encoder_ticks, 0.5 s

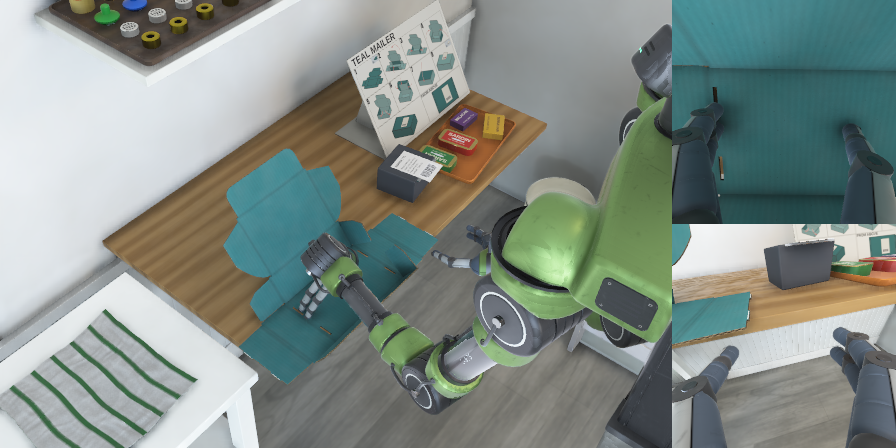R joints 34 -20 85 91 -62 -13, 475 -307 862, 95 -18 -24, -19 -98 -1, 104, tips 0 -60 147, 12 61 148, -12 60 148. L joints -13 15 83 37 -80 93, 594 40 897, 25 0 -97, -8 -100 -2, 126, tips 0 76 145, 12 -73 147, -12 -75 146. Torso joints 716. Base. Camera -121 861 2221, 45 -54 -71, -76 -65 0
2438,1824,3014,3084,1338,1895,104,0,-60,147,12,61,148,-12,60,148,1896,2219,2991,2467,1140,3101,126,0,76,145,12,-73,147,-12,-75,146,716,0,0,2048

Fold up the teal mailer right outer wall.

2387,1838,2981,3140,1405,1854,112,0,-66,145,12,64,147,-12,64,147,1895,2217,2978,2464,1149,3097,126,0,74,146,12,-73,147,-12,-72,147,715,0,0,2048
